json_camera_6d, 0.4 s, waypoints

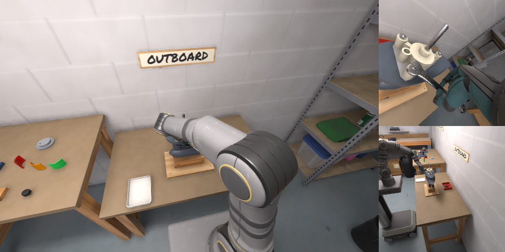R -3 75 667, 0 72 69, 76 -45 47, 2, tips 14 29 90, 15 49 93, 6 38 52. Base. Head -12 44. Camera 817, 0 -72 -69
{"arm": {"position": [-0.003, 0.075, 0.667], "rotation": [-0.652, -0.529, 0.543, 0.759, -0.450, 0.471], "gripper": 0.002, "thumb": [0.014, 0.029, 0.090], "index": [0.015, 0.049, 0.093], "middle": [0.006, 0.038, 0.052]}, "base": [0.000, 0.000, 0.000], "head": [-0.208, 0.768]}

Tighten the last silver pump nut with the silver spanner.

{"arm": {"position": [-0.012, 0.083, 0.660], "rotation": [-0.512, -0.596, 0.619, 0.859, -0.351, 0.372], "gripper": 0.000, "thumb": [0.017, 0.037, 0.087], "index": [0.017, 0.040, 0.088], "middle": [0.006, 0.038, 0.052]}, "base": [0.000, 0.000, 0.000], "head": [-0.207, 0.767]}
